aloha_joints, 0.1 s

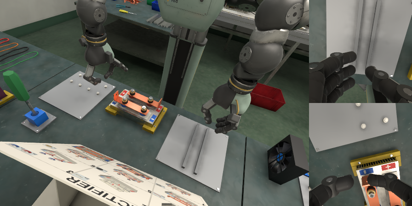R joints 114 24 -121 98 -66 19 -9, 546 -138 129, -1 1 -100, -99 17 1, 17, tips 0 -18 129, 23 101 130, 0 17 130, -23 101 131. L joints 121 44 -129 106 -67 16 -119, 525 280 139, 1 -2 -100, 6 -100 2, 14, tips 0 16 145, 23 -15 146, 0 -15 147, -23 -15 146. Torso joints 724. Base. Camera 903 200 517, -66 -23 -72, -44 89 12
[2.114, 0.775, -2.254, 1.854, -1.170, 0.280, -2.077, 0.11, 0.000, 0.016, 0.145, 0.023, -0.015, 0.146, 0.000, -0.015, 0.147, -0.023, -0.015, 0.146, 1.987, 0.426, -2.120, 1.712, -1.149, 0.328, -0.153, 0.14, 0.000, -0.018, 0.129, 0.023, 0.101, 0.130, 0.000, 0.017, 0.130, -0.023, 0.101, 0.131, 0.724, 0.000, 0.000, 0.000]

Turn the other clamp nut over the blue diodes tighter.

[2.116, 0.775, -2.253, 1.854, -1.172, 0.281, -2.077, 0.11, 0.000, 0.016, 0.145, 0.023, -0.015, 0.146, 0.000, -0.015, 0.147, -0.023, -0.015, 0.146, 2.027, 0.536, -2.174, 1.747, -1.146, 0.320, -0.234, 0.18, 0.000, -0.022, 0.129, 0.023, 0.102, 0.129, 0.000, 0.021, 0.130, -0.023, 0.103, 0.129, 0.723, 0.000, 0.000, 0.000]
